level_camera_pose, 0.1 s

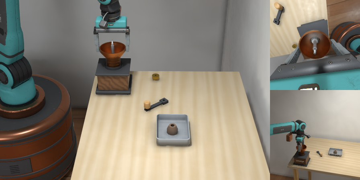R -99 770 1492, 0 100 0, -100 0 4, 101. Camera 939, -1 54 84, 100 2 0
R475693623500600500400500504101

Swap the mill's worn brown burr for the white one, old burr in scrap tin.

R475693623500600500400500504110
